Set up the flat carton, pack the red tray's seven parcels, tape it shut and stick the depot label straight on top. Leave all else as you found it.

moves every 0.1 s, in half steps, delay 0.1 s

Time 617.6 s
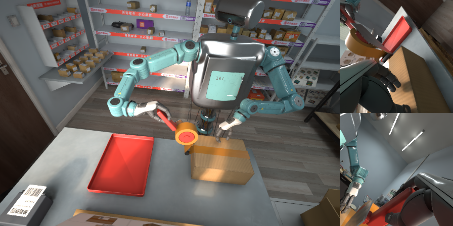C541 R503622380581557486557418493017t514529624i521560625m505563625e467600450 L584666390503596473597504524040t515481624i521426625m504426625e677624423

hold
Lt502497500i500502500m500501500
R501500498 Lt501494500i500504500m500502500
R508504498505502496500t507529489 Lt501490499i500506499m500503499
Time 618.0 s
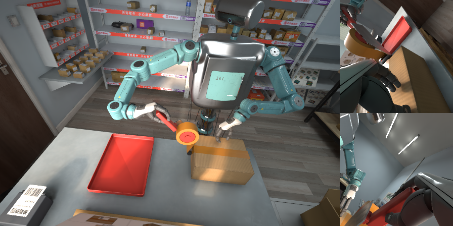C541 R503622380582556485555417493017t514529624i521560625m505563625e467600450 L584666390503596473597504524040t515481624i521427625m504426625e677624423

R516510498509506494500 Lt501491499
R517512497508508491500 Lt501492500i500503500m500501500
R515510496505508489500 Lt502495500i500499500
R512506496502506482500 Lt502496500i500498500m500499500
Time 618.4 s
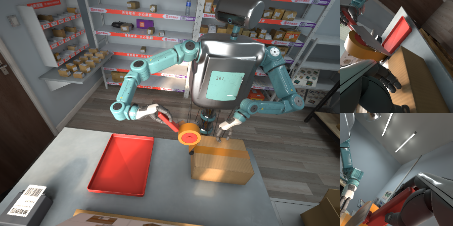C541 R506624380583554485553416486017t514529624i521560625m505563625e466601452 L585666391503596473597504525035t513480624i521431625m504428625e677624423

R509506497499502476500 Lt502497500i500497500m500499500
R511504495497500479500e509512489 Lt502497500i500497500
Rt509533488i499486494m500495497e506504492 Lt502498501m500499501
Li501498501
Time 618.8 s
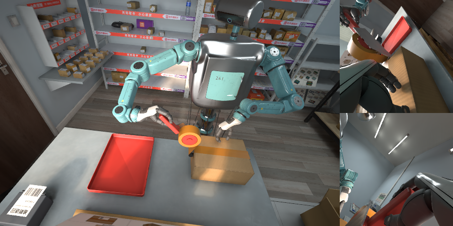C541 R507625379586548483545412485019t513524625i521557624m505560625e466601452 L584666391503596473597504525038t513481624i521429625m504427625e677624423

Lm500499500
R507496497 Lt503500501i500498501m500499500
R507492497499498487500 Lt503499500
R506490499t510535488i499488495 Li500497500
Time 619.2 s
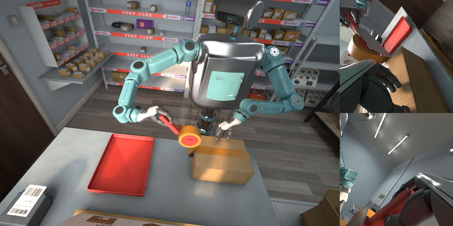C541 R507625379586548483546412485019t513524625i521557623m505560624e466601452 L584665391503596473597504524040t513481624i521427625m504426625e677624423

Lt503499500
Lt504498500
R501498498499500497500 L501500498500500500500i500498500
hold
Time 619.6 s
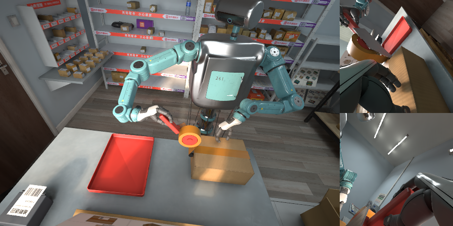C541 R507624379586548482546412485019t514524625i520557623m505560624e466601453 L584666391503596473597504524041t514481624i521425625m504426625e677624422

R503498499
Lt499500500i500501500
hold
hold
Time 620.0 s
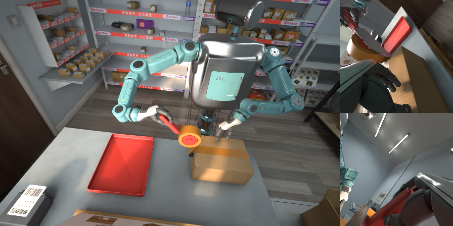C541 R506624379585549482547413485019t514525625i520558624m505561624e466601453 L584665391503596473597504524040t516480624i521425625m504426625e677624423

R504492501499498487500 L503510499
R511486502498498477500 L504520498501498503500
R512486501497498476500t510535487i500488496m499496498 L505522496t500501501
hold
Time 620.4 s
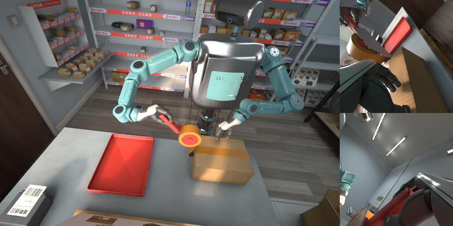C541 R507623380588544482542410485021t514522625i520557623m504559624e466602453 L584666391502596473597505525040t514481624i521425625m504426625e677624423

R508494496 L506522494
hold
Rt512538486m500498499 Lt503501501
R508506498
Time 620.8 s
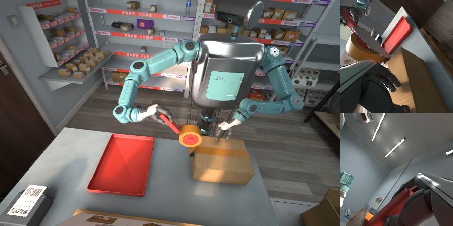C541 R507623379588543482541410486021t513522625i521557623m504559624e466602452 L584666391503596474597504525040t513480624i521425625m504426625e677624423

R508522498 Lt504501501
R511536498
R512540496
R515520496503496499500 Lt505501501
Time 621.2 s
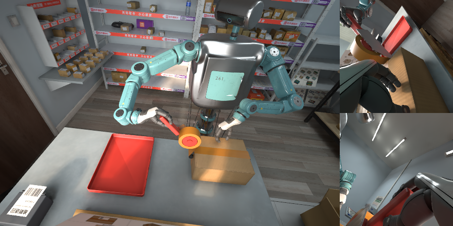C541 R507629379588543482541410486021t514522625i521557623m503560624e468605451 L584666391503596473597504525040t513480624i521425625m504426625e677624423

R515494496504496515500
R512472496507496526500 L507520497
R507464497506498530500 L505518496t505503501i500499500m500499500
R492446497505498532500t507538486m500498500 L505508496t505507500i500496500m500496500
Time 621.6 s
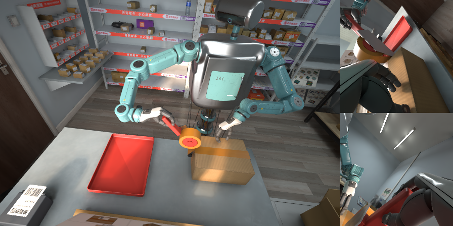C541 R509626379578561485559421483018t520526625i521559624m503560624e465598453 L584665391503596473597504525039t514479624i521425625m504426625e677624423

R482424498505498532500 L504496498t505509500
R481412500504500534500t503535486 L503470499t505510500
R486414503504502534500 L503438499t502507500
R492428504504500534500 L500410500t497500500
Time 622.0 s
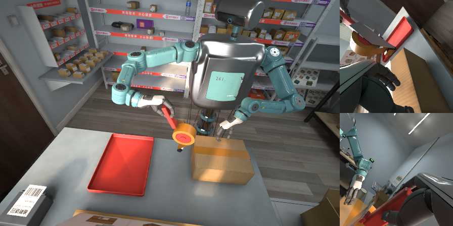C541 R505610379558580488578440481017t521528625i521560625m503560624e462587456 L585659390502596474597505525052t520488624i521422625m504422625e677621421

R499444502502500533500t501533486i499484494m501497499 L498398499t496497500
R502466497502500523500 L498422499
R501484498 L500466500
R500496500500500500500 Lt499499500
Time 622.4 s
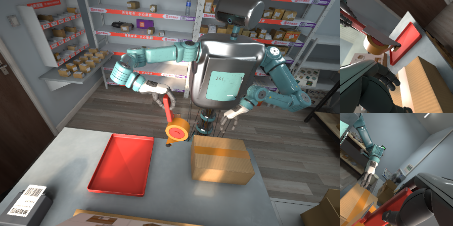C541 R504603379543590490587456480017t520529625i520561625m504561625e462583454 L585644390502596474597505525049t516486624i521422625m504422625e677615417

Rt500533486
hold
B500498500
B501492499
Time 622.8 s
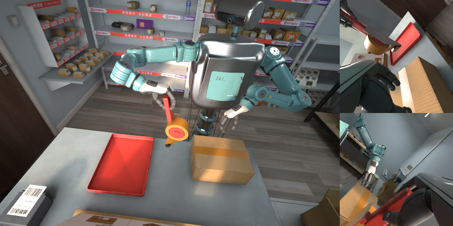C541 R504603379543590490587456480017t518529625i520561625m504562625e462583454 L584644390502596474597505525049t515485624i521422625m504422625e677615417

B502484497
B502477495
R493500500500500500500 B503470494
Rt501532487i500485494m500495498 B504464493
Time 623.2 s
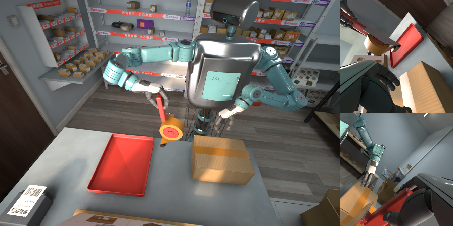C541 R493603379543590489587456479018t518529625i520561625m504562625e452583455 L573644389502596474597505524049t515485624i521422625m504422625e666615415

B504458492
B505452491
B505447490
B505443489
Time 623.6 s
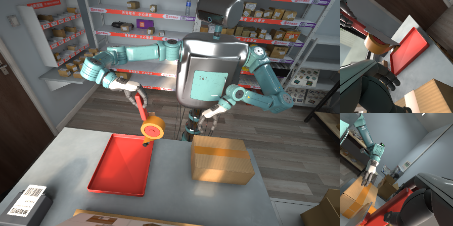C541 R469603380542590488587456477018t516529625i521561625m504563625e430583457 L549644388501596474598505521049t515485624i521422625m504422625e642615411

B506439489
B506436488
B506434487
B507432487
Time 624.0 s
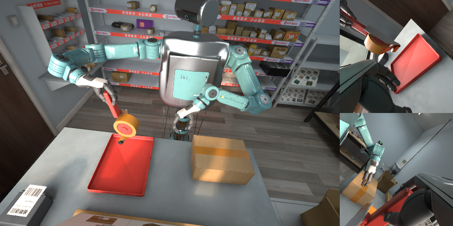C541 R441603383542590487586456474018t516529625i521561625m504563625e408583460 L521644388500596474598505518049t515485624i521422625m504422625e619615408

B507431487
B506431487
B506431487
B507432487
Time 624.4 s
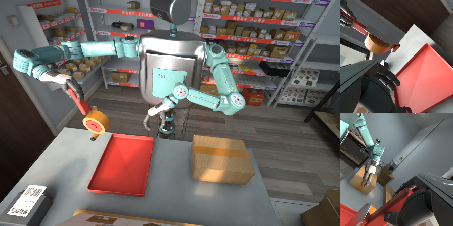C541 R405603387541590485585456470018t516529625i521561625m504563625e376583466 L486644389499596474599505514049t515485624i521422625m504422625e585615405

B507435488
B506438488
B505441489
R503496502 B505445490
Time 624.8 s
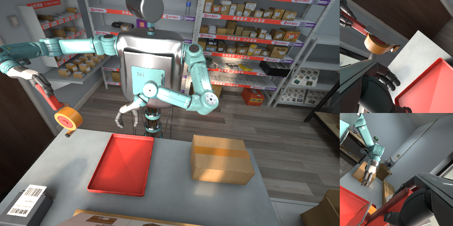C541 R369603392541590483584456467018t516529625i521561625m504563625e339583474 L450644391498596474599505510049t515485624i521422625m504422625e545615403

B505450491
B504456491
Rt502532487m501493498 B504462492
B503468494
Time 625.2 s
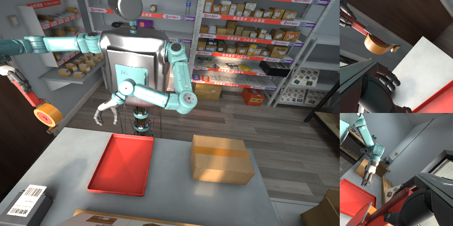C541 R345603397540590482583456465018t516529625i521561625m504563625e318583479 L426644393497596474600505507049t515485624i521422625m504422625e522615403

B503475495
B502482496
B501489498
Ri499486495m500492496 B500495500
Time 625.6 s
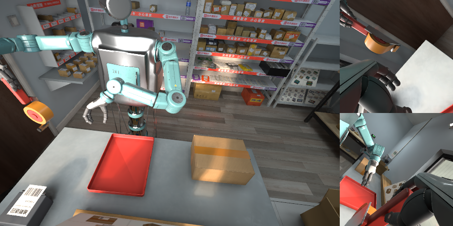C541 R336603399540590482582456464018t515529625i522561625m505564626e309583481 L417644394497596474600505506049t515485624i521422625m504422625e512615403

hold
hold
hold
hold
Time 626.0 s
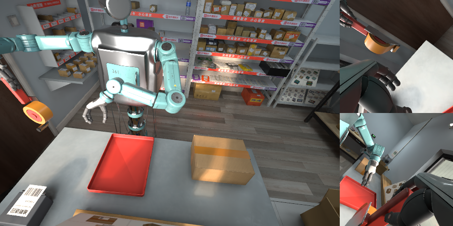C541 R336603399540590482582456464018t515529625i522561625m504564625e309583481 L417644395497596474600505506049t515485624i521422625m504422625e512615403

hold
hold
hold
R534516477495494504500 L507500497t500494500i500505500m500506500
R566534455488488507500 L512498496501502498500t500489500i500511500m500511500
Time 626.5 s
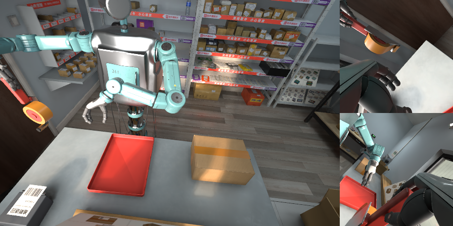C541 R336603399539590481582456464018t515529625i522561625m504564625e309583480 L417644395497596474600505506048t515485624i521422625m504422625e513615403

R582542444487486508500 L516498494t500488500i500512500m500512500
R582542444487486508500 L516498494503502499500t500499500i500502500m500501500
R581542446486486507500 L517498497t500492498i500504499m500503499
R580542448486486507500t505532487m500491497 L515498496501502498500t500499500i500502500m500503500
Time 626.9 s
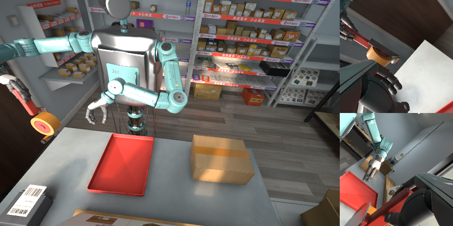C541 R351612388536591478588459475018t515529625i522561625m504564625e312586471 L420644394497597475600504505028t515475625i521432625m504433625e515614403

R580542448486486510500 L515498496501502498500t500496500i500504500
R581542446486486510500 L516496494501502498500t500501500i500499500m501500500
R580542445487486508500 L515496496t501488497i500507498m500504498
R577542448487486508500 L515498496503502499500t500499500i500502500m500501500
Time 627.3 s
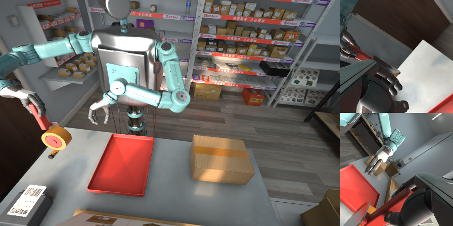C541 R371623375532591472593465490018t516529625i522561625m504564626e321592454 L423643392498597476600503503023t515472624i521434625m504435625e519613403

R568540456487490508500 L521498494504502498500t500495499i500503500m500502500
R555538464488492507500 L527496492502502497500t501489497i500507498m500505499
R534538477493494503500 L533494490502504497500t500500501i500501500m500501500
R517538492496496502500 L542494487505504496500t499506502i500497501m500498501
